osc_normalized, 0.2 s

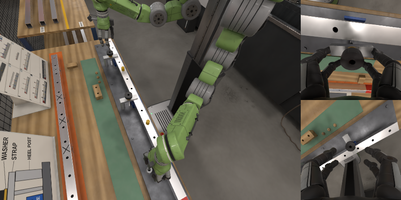R 434 -326 198, 0 0 -100, -50 -86 0, 69, tips 19 -43 147, 18 43 146, -18 43 147, -18 -42 146. L 453 436 79, 11 2 -99, -9 100 1, 94, tips 18 56 146, 18 -54 146, -18 -30 145, -18 29 146. Base. Camera 560 503 752, -29 -48 -83, -91 41 8

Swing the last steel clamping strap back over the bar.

[0.000, 0.000, 0.000, 0.000, 0.000, 0.000, -0.10, 0.000, 0.000, 0.000, 0.000, 0.000, 0.000, 0.000, 0.000, 0.000, 0.000, 0.000, 0.000, -0.003, 0.003, 0.011, -0.004, 0.008, 0.083, -0.27, 0.000, 0.000, 0.000, 0.000, 0.000, 0.000, 0.000, 0.000, 0.000, 0.000, 0.000, 0.000, 0.000, 0.000, 0.000]
